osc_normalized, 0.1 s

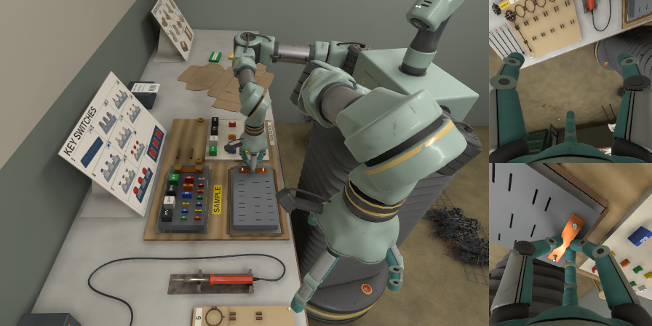R 420 -70 60, -2 0 -100, -19 -98 0, 8, tips 0 -22 146, 6 4 146, -7 4 146. L 430 438 353, 0 0 -100, 0 -100 0, 142, tips 0 82 147, 71 -41 147, -71 -41 147. Base. Camera 617 605 754, -17 -69 -70, -98 21 4

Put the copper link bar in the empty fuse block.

[0.000, 0.000, 0.000, 0.000, 0.000, 0.000, 1.00, 0.000, 0.000, 0.000, 0.000, 0.000, 0.000, 0.000, 0.000, 0.000, 0.000, 0.000, 0.000, 0.000, 0.000, 0.000, -1.00, 0.000, 0.000, 0.000, 0.000, 0.000, 0.000, 0.000, 0.000, 0.000, 0.000, 0.000, 0.000]
